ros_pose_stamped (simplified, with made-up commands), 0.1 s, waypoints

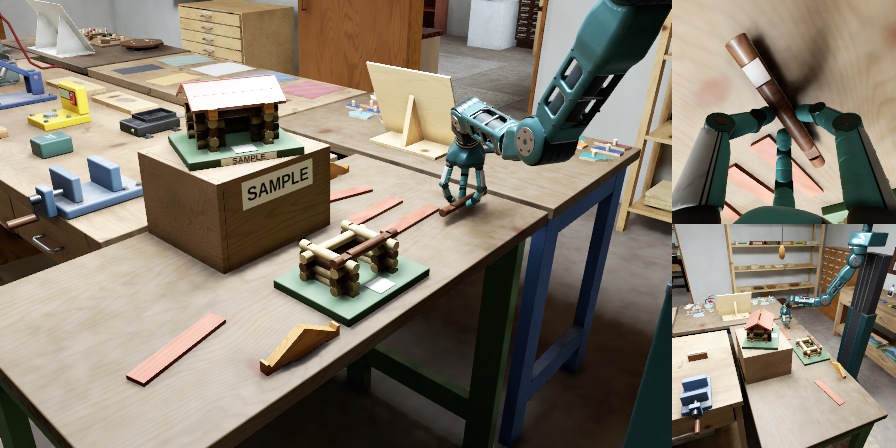R 489 -261 39, 0 0 -100, -46 89 0, 25, tips 0 -20 152, 20 12 153, -16 9 152. Base. Camera -219 984 648, 60 -67 -44, -74 -67 1
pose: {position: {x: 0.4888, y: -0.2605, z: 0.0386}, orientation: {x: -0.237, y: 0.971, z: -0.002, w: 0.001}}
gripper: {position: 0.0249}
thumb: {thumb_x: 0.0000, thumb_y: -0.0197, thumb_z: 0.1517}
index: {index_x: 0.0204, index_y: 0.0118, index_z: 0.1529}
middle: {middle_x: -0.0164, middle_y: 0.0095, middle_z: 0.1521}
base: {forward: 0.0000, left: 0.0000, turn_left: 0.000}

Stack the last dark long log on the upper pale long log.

pose: {position: {x: 0.4975, y: -0.2256, z: 0.0986}, orientation: {x: -0.238, y: 0.971, z: -0.001, w: 0.000}}
gripper: {position: 0.0107}
thumb: {thumb_x: 0.0000, thumb_y: -0.0174, thumb_z: 0.1508}
index: {index_x: 0.0134, index_y: 0.0078, index_z: 0.1499}
middle: {middle_x: -0.0124, middle_y: 0.0075, middle_z: 0.1501}
base: {forward: 0.0005, left: 0.0000, turn_left: 0.000}
